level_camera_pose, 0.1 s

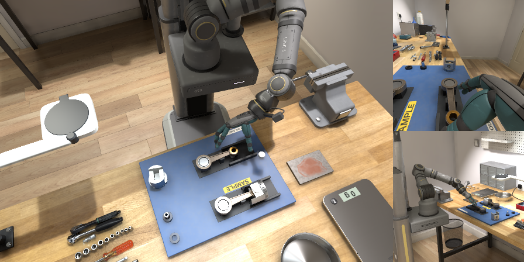R 94 687 352, -11 77 -62, -99 -2 15, 81, tips 13 -10 103, 20 89 104, 5 89 105. Base. Camera 766, -2 86 51, 100 3 0
R524672338489577438401498515081t500500500i500500500m500500500 B500500500

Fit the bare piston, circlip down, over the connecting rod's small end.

R521668337488578439402499518078t500504501i500496501m500495500
